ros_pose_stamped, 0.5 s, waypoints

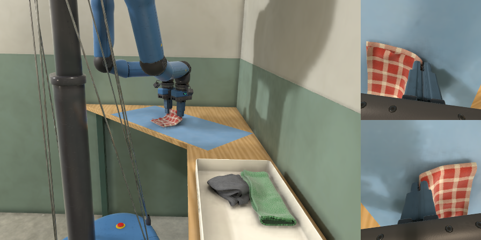R 398 114 854, -1 5 -100, -98 -21 0, 3. L 377 224 843, 1 -5 -100, 98 21 0, 5. Base. Camera -195 -1195 1241, 40 87 -28, 91 -41 2
right_pose: {position: {x: 0.3985, y: 0.1144, z: 0.8541}, orientation: {x: -0.779, y: 0.626, z: 0.020, w: 0.016}}
right_gripper: {position: 0.0027}
left_pose: {position: {x: 0.3772, y: 0.2237, z: 0.8429}, orientation: {x: 0.628, y: 0.777, z: -0.017, w: 0.022}}
left_gripper: {position: 0.0047}
base: {forward: 0.0000, left: 0.0000, turn_left: 0.000}

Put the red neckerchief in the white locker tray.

right_pose: {position: {x: 0.3552, y: 0.0929, z: 0.9527}, orientation: {x: -0.782, y: 0.623, z: 0.018, w: 0.019}}
right_gripper: {position: 0.0000}
left_pose: {position: {x: 0.3303, y: 0.2012, z: 0.9540}, orientation: {x: 0.623, y: 0.782, z: -0.014, w: 0.025}}
left_gripper: {position: 0.0000}
base: {forward: -0.0001, left: -0.0001, turn_left: 0.000}
